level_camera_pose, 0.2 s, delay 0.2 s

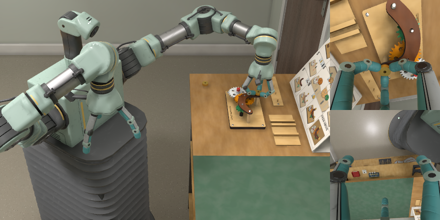R -163 852 967, 0 100 0, 59 0 81, 142, tips 0 -82 147, 71 41 147, -71 41 147. L 348 1096 1460, 0 100 0, -98 0 -22, 21, tips 0 18 132, 16 -9 132, -16 -10 133. Base. Camera 1163, 0 63 78, 100 1 0
R459713492500600500559500581142t500500500i500500500m500500500 L587774615500600500402500478021t500500500i500500500m500500500 B500500500

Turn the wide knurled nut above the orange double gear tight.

L587774615500600500402500481032t500504500i505498500m495498500
